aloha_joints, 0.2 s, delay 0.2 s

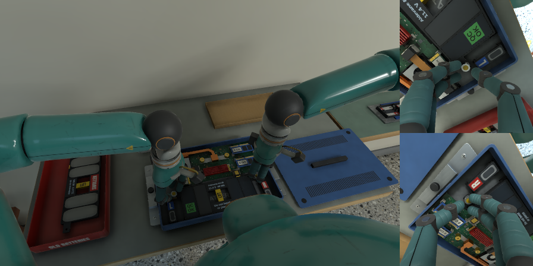R joints 91 56 -89 126 -95 73 130, 334 -117 49, 1 1 -100, -76 64 0, 5, tips 0 -12 145, 12 13 147, -12 9 146. L joints 83 55 -80 126 -98 81 -131, 331 120 47, 0 0 -100, -76 65 0, 16, tips 0 17 145, 12 -16 147, -12 -16 146. Torso joints 484. Base. Camera 49 127 592, 63 -17 -76, -24 -97 2
[1.452, 0.960, -1.390, 2.205, -1.704, 1.410, -2.294, 0.13, 0.000, 0.017, 0.145, 0.012, -0.016, 0.147, -0.012, -0.016, 0.146, 1.594, 0.973, -1.546, 2.205, -1.667, 1.280, 2.273, 0.04, 0.000, -0.012, 0.145, 0.012, 0.013, 0.147, -0.012, 0.009, 0.146, 0.484, 0.000, 0.000, 0.000]

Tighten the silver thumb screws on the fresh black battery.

[1.405, 0.948, -1.337, 2.208, -1.723, 1.451, -1.390, 0.16, 0.000, 0.019, 0.145, 0.012, -0.018, 0.147, -0.012, -0.017, 0.147, 1.614, 0.969, -1.571, 2.203, -1.661, 1.259, 1.368, 0.14, 0.000, -0.018, 0.145, 0.012, 0.019, 0.146, -0.012, 0.017, 0.146, 0.484, 0.000, 0.000, 0.000]
